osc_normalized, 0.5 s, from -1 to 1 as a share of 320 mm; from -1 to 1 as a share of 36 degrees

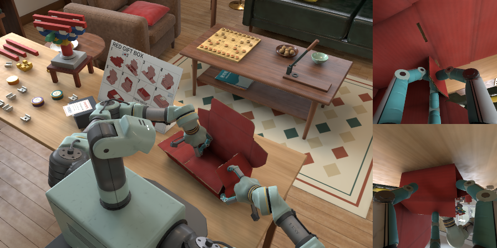R 473 -65 817, 39 69 -60, -61 69 40, 88, tips 0 -46 146, 49 27 147, -45 28 147. L 575 152 776, 34 -8 -94, 2 100 -8, 0, tips 0 10 131, 6 -5 132, -4 -5 132. Base. Camera -249 -412 1806, 59 46 -67, 62 -79 0

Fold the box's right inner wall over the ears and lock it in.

[0.025, 0.018, -0.013, -0.270, 0.127, 0.128, 0.70, 0.000, 0.092, -0.026, -0.121, -0.074, -0.034, 0.119, -0.072, -0.039, 0.000, 0.001, -0.001, 0.000, 0.000, 0.000, 0.85, 0.000, 0.000, 0.000, 0.000, 0.000, 0.000, 0.000, 0.000, 0.000, 0.000, 0.000, 0.000]
